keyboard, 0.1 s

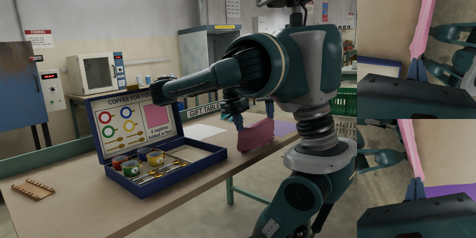R 406 322 1195, -1 98 -20, -63 15 76, 2. L 228 322 1048, 20 98 -4, 64 -16 -76, 2. Base. Camera 449, -2 24 97, 100 10 0

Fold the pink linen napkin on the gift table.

R> a2 f5 w3 x2 L> a3 f4 w3 x2
